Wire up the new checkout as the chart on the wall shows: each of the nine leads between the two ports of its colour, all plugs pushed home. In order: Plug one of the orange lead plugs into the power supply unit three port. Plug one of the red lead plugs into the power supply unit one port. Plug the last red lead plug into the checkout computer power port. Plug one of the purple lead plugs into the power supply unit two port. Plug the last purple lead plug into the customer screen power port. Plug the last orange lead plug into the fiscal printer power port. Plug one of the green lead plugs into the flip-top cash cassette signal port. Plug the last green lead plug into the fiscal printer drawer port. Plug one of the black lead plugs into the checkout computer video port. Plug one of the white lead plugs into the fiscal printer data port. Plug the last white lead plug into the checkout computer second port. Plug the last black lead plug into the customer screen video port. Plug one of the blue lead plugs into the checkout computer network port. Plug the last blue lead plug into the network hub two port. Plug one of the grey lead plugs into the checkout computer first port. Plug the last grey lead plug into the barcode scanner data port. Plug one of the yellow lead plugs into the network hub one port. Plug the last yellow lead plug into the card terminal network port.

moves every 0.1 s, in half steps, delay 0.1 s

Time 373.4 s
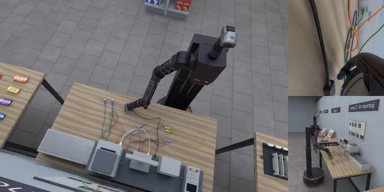C564 R482852391448569550431500428020t514517590i514562591m505537562r492534556l482533550e548789439

hold
hold
hold
Rt500505500i500495500
hold
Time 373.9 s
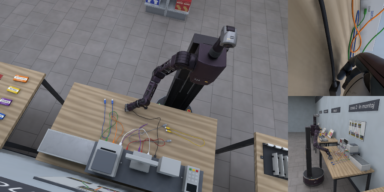C564 R482853391449570550431501428020t514517590i514562591m505537562r492534556l482533550e548789439

hold
Ri500496500
Ri500496500
Rt500497500i501496500
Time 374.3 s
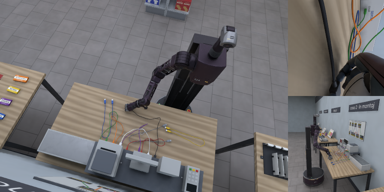C564 R482853391449570550431501428012t514522590i514556591m505537562r492534556l482533550e548789439

Rt500496500i501496500
Ri501496500
Ri500496500
Ri500496500
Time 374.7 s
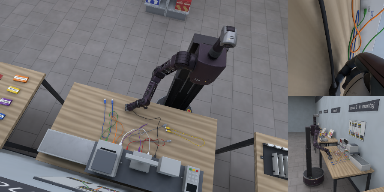C564 R482853391449570550431501428013t514519590i515551591m505537562r492534556l482533550e548789439

Ri500496500
Ri500495500
Rt500505499i501496498
Rt501516495i502488492m500500498r500500498l501500498
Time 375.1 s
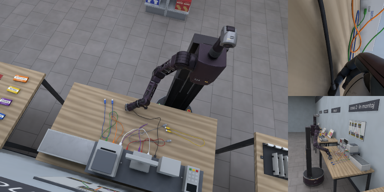C564 R482853391449570550431501428012t514518590i515548592m505537562r492534556l482533550e548789439

Rt503524490i505482485m500500497
Rt503524488i505479483r500500497
Rt503525486i503476481m500500497l501500498
R501500497t502521488i504478484m500500497r500500498
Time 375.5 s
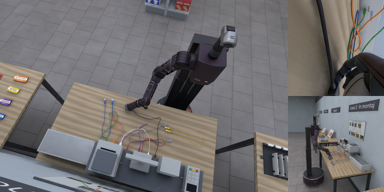C564 R482853391448570550431500428009t514522592i515550593m506537559r492534553l482533548e548789439

R504488494501498502500t503520488r500500498l500500498
R510464487501494502500t503522486i505476480m500500497r500500498l500500498e491490519
R516436482500482500500i505476481r500500498
R523416477500468500500t501517490i504480485m500500498r500500498l500500498
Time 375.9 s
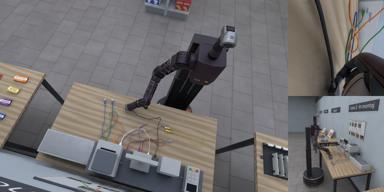C564 R483848389447569548433500426008t515523592i515550593m506537556r492534551l482533546e546787443

R526406476500458500500t501514491i504481486m500500498r500500498
R528402475500454500500t501517489i504479484m500500498r500501498l500501498
R529402470500452500500t501519488i505477482m500501498r500501498
R532408464500450500500t502522486i506476480e439432546
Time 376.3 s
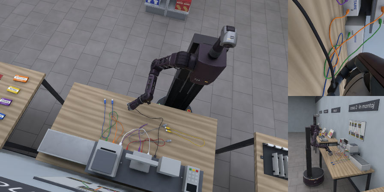C564 R489827383434570529460500408008t515523592i515550593m506537553r492534548l482534544e539777455

R536412456501450502500t502524484i506474477r500501499l500501499e435430530
R539418448501450502500
R543424442500450500500
R546432434500450500500r499501499l500501500
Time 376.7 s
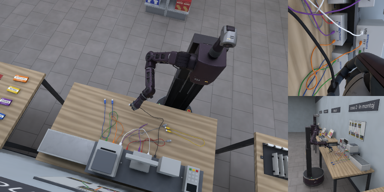C564 R495813375428569508490500401008t515523592i515550593m506538553r492535547l482535543e526764459

R548440429500450500500
R549446427500450500500
R548448425499450498500
R547450423499450498500
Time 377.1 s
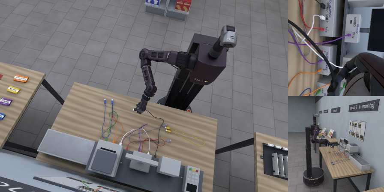C564 R504801360430569483524501403008t515523592i515550593m506538553r491536547l482535543e513753452

R548454420500450500500
R549460416500450500500
R543472412499450498500
R535484411499452498500
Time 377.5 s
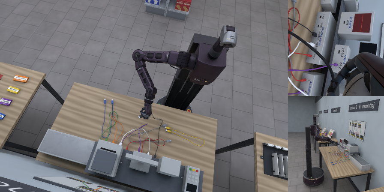C564 R514792344440569461555501417008t515523592i515550593m506538553r491536547l481535543e502743437

R528496409499452498500e486504428
R524508405499452498500
R522518405497452499500
R517522412497456499500
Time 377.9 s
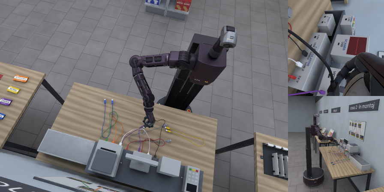C564 R520793326456570444579501439008t516523592i515550593m506538552r491536547l481535543e501745422

R512526421498460501500
R508528418498462501500
R511530415498462501500
R515526419499468498500
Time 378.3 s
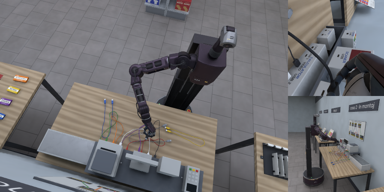C564 R523800307475569433594501465008t516523592i515550593m506538552r491536547l481535543e503748405

R516524432499480498500
R511514456t500523484
R507506482498498501500t500522485i506475479
Rt500523484i506474478
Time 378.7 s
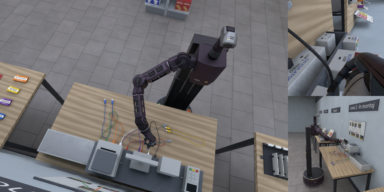C564 R525803297482570431597500474008t516523592i515550593m506538552r491536547l481535543e509755395

Rt499518488i505477482
Rt498514491i504481487m500501499r500501499l500500499
Rt498510493i503484489
hold
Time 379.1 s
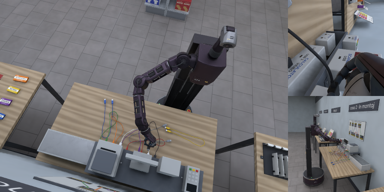C564 R525803297482569430597500474008t514523592i515551594m506538552r491536546l481535542e509755395

R503498503i503483489
hold
hold
hold
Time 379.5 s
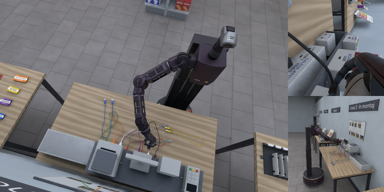C564 R525803297482569430597500474009t513523591i516551594m506539552r491537546l481535542e509755396

R502516499501500497500m500499501r500500501l501500501
R500532496499498494500
R498542490500498491500
R496540486500500491500
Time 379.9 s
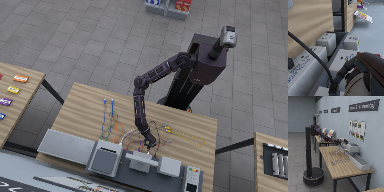C564 R525807296484570430597497475008t513523591i516551594m506538552r491537547l482535542e512759394

R497530482
R498516481
R499504483500500500500
R500500489
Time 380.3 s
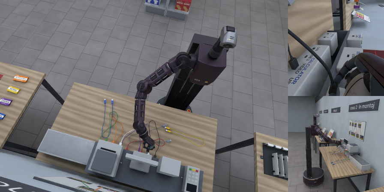C564 R524813293487570430597494475008t513523591i516551594m506538552r491537547l482535543e516762389

R499498492t501510495
R499498494
R499498494
R499498492t502511494i503482488
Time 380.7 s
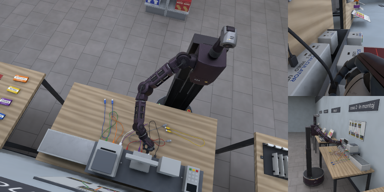C564 R523813291487571430597494475008t513523592i516550594m506538552r491537547l482535543e517762387

R496498491t502514492i504480486
R496498491t502517491i504479484
Rt501519489i505477481
Rt501521487i506475479
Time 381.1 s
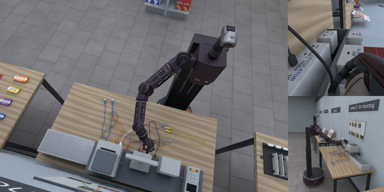C564 R523813290487571430597494475009t515523592i515550593m506538552r491537547l482535543e518762386

Rt502523485i507474477
Ri506474477
Rt502523486i506474478
hold
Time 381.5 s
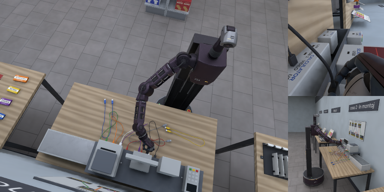C564 R523813290487571430597494475008t515524591i515551593m506538552r491537547l482535543e518762386

R497498493
R495498489
R494498485
R491498480
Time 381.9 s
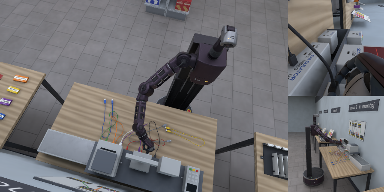C564 R523813290487571430597494476008t515524591i515551593m506538552r491537547l482535543e518762385

R492498477
R493498479t503523485i506473479
R492500482
hold
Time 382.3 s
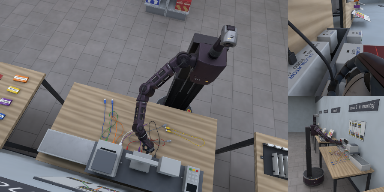C564 R523812289487571430597494476008t517525590i515552593m506538552r491537547l482535543e519762384

hold
hold
R498500496t500521489i505474481
R502500504t499510496i502486494
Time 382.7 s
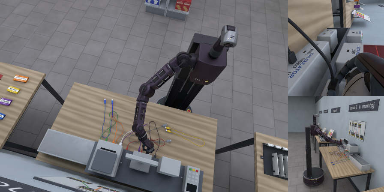C564 R523812289487570430597494476007t518525590i515552593m506538552r491537547l482535543e519762384

R502500506t500499500i500501500
R502500506t500497500i500503500
R502500510500500504500t501495500i500505499
R505502515501500506500t499493500i499508498m500499503r500500501l500499501
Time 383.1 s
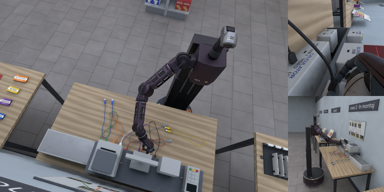C564 R523813290486570430597495475012t517522591i515555594m506538552r491537547l482535543e517762386

R507504521500500509500t498497500i499506498m500499506r500498504l500498504
R507506521500500511500i499502499m500499507r500497504l500499503
R506502515t498502500m500499506r500499504l501498503
Rm500500504r500500502l501499504
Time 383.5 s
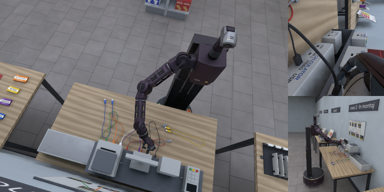C564 R523813293482570430597500475016t515519591i514560592m506536559r491534551l482534546e515761390

Rt499501500r500500502
Rm500501502l500500503
Rr500500502
Rt500510500i501489500r500499503
Rt500505498i501494497m500500499r500499501
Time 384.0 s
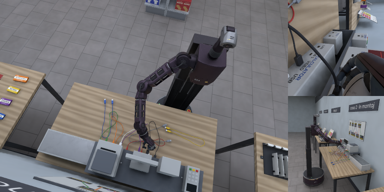C564 R523813293482570431597500475015t514520591i514559592m506537562r491534554l482533550e515761390

Rt500503500i500496500m499500500r500499501
Rt500503499i500497499
Rt501507497i502489496m500500499r500501499l500500499
Rt500500501i500496500m501500500r500500501l501500500
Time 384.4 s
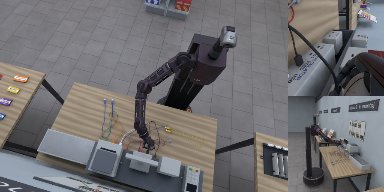C564 R523813293482570431597500475005t514527590i515552591m505537562r492533555l482533550e515761390

Rt500501501
Rt500498501i500500501m500500501r500500501
Rt501509495i502491495m500500499r500501498l500500499
Rt502516490i503484490m500500497r500500497l500500498
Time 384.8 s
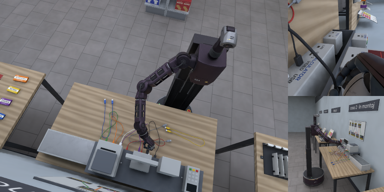C564 R523813293482570431597500475001t515529590i516548591m506537562r492534556l483533550e515761390

Rt500502500i500499500m499500500r500500501l499500500
Rt501507498i500495498m500500499r500500499l500500499
R502498499t501510496i501492496m500500497r500500498l500500498
R501500493t501508497i501494497m500500497l501501498
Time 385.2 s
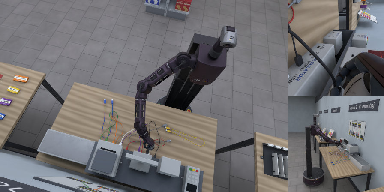C564 R523813294482570431597500475000t514531590i516546591m505537560r492534553l482533548e515761390

R500498489t501505498i500495498m500500497r500500498l501501498
R498496486t500503499i499497499m500500497r500500498l501501498
R497494484t500502500i499498500r500500498
R497496482i500499500r500501498l500500498
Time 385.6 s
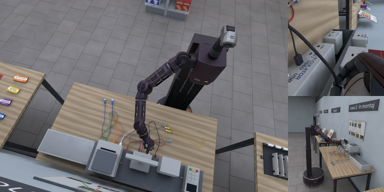C564 R523813292482570431597500475000t515532589i516546591m505537556r492534551l482534546e516761389

R496496480t500501501m500500501l499500500
R495498478t500500501i500500501m500500502r500501501l500500501
R494496476m500500503l500500502
R493496473r500500502
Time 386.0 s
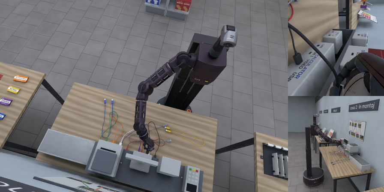C564 R523813292482570431597501476000t516532589i516546590m505537557r492535551l482534546e517762387

R493496473m500500502r500499502l500499502
R499504494500500500500m500500502
Rm500500501
hold
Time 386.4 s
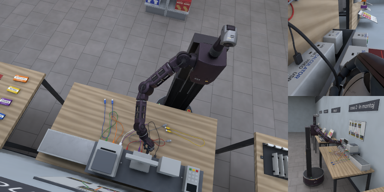C564 R523814292483570431597501476000t516531590i516546591m505537559r492534553l482533548e517762387

hold
hold
hold
R500498496
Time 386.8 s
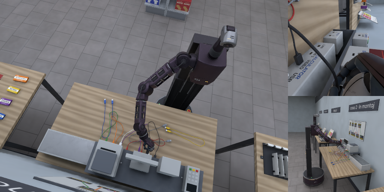C564 R523814292483570431597501476000t516531590i516546591m505537559r492534553l482533548e517762387

R502498499t498497501i499503501m500500501r500500501
Rt498492501i498510501m500500502r500500502l501500501
Rt498488501i498513501
Rt498488502i498513501m500500502r500500502l500500501
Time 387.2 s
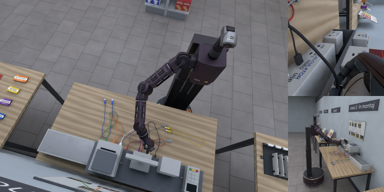C564 R523814292483570431597500476006t515526590i515553591m505537561r492534554l482533549e516762388

R503496501t498489501i499511500l500500501
R507480517t499496500i499504500l500500501
R510458539t500500499i500500499
R516440558i500498500
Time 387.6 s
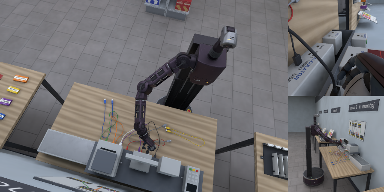C564 R524809296482570431597501476019t514518591i514561591m505537562r492534555l482533550e513760392

R520438567
R521448563
R517464549
R511480530
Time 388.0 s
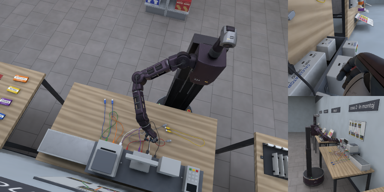C564 R527800307482570431597501476018t514518590i514560591m505537562r492534555l482533550e505752404

hold
hold
hold
B498497500
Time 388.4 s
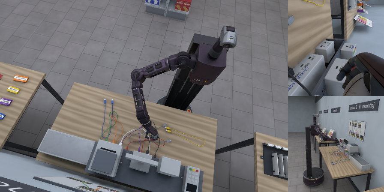C564 R527799308482570431597500476017t514518590i514560591m505537562r492534555l482533550e504751406

B491489500
B482477500
B474466500
B468458500
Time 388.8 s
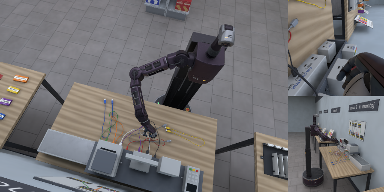C564 R521799316482570431597501476017t514518590i514560591m505537562r492534555l482533550e497751414

B464454500
B463453500
B466456500
B471462500
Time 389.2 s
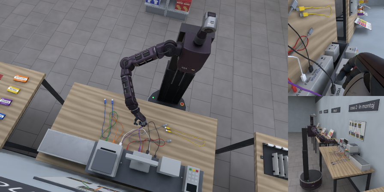C564 R504799336483570431597500476017t514518590i514560591m505537562r492534555l482533550e481751433

B478471500
B486482500
hold
hold
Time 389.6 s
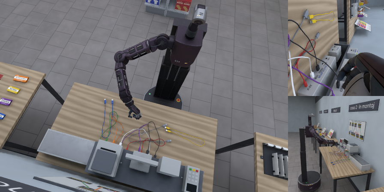C564 R497799345483570431597500476017t514518590i514560591m505537562r492534555l482533550e474751442

hold
hold
R497500503
hold
